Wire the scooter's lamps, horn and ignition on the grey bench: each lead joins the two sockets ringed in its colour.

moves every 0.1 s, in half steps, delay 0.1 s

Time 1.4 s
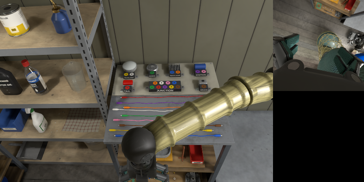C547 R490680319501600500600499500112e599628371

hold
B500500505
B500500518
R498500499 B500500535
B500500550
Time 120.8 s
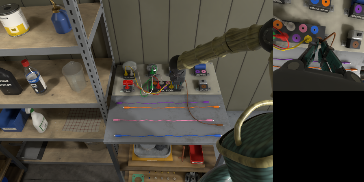C547 R539738480510595530598497478010e601604400

R500510500
R500510500
R500514500
R500516500
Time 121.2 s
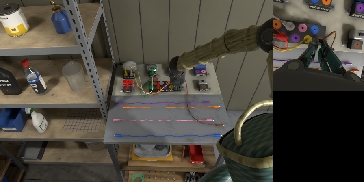C547 R539739480510595530598497478010e600605400

R500518500
R500520500
R500524500
R500524500
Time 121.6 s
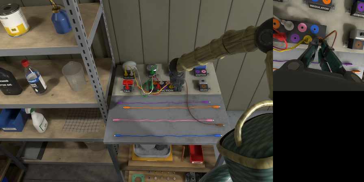C547 R539741480510595531598497478010e598605400

R499500502500500500500
R500500500496500500500
hold
hold
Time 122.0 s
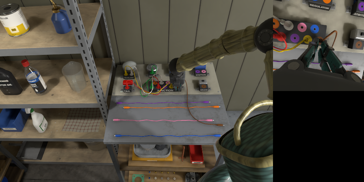C547 R539741480510595530597497478010e598605400

hold
hold
R500498500
R500496500
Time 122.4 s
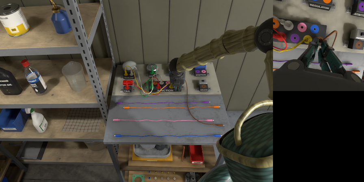C547 R539741480510595530598497478010e598605400

hold
hold
R500500500
hold
hold
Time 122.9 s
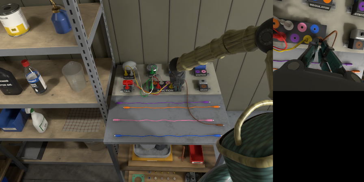C547 R539741480510595530598497478010e599605401

hold
R500498500500500500510
R501492498500500500512
R500474493
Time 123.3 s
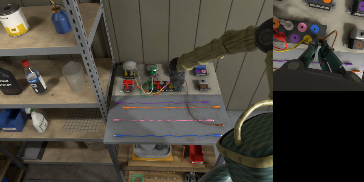C547 R539741480510595530598497478015e599605401

R500454484500498500506
R508430467498496499500e542462464
R519416448496490500505e569456457
R532424438487472502500
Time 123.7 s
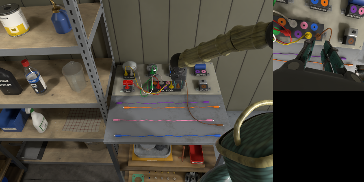C547 R540729475509595529598497480031e603600396

R541442434477456503506
R547462439469446501500
R546476446464442498506e632546531
R544486449461442491500e601556538
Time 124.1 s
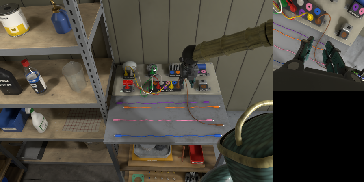C547 R549717461501599514599497515043e630598392

R542490453461444487500e566552538
R538496455461446484500
R537500457459446478500
R534506457461446472500
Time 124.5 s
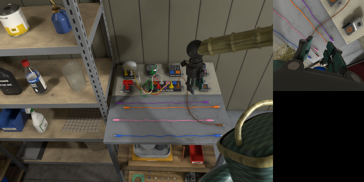C547 R558715451510599487584498554046e646608400

R529510459462448466500e450522533
R527516458463452460500e431520534
R527518458465454456500e417514530
R526524455468456451500e406510526
